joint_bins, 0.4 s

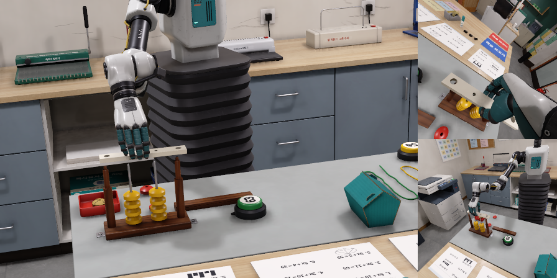R joints 44 25 70 22 -78 3, 621 -432 1011, 0 7 -100, 98 -19 -1, 27, tips 15 25 125, 21 67 126, 4 67 125, -13 66 121, -28 63 109. Torso joints 412. Base. Camera 2211 -931 1590, -87 37 -32, 41 91 -6

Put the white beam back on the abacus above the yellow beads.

133 128 119 128 131 125 32 128 128 128 128 128 128 128 128 128 128 128 128 128 128 128 128 128 128 128
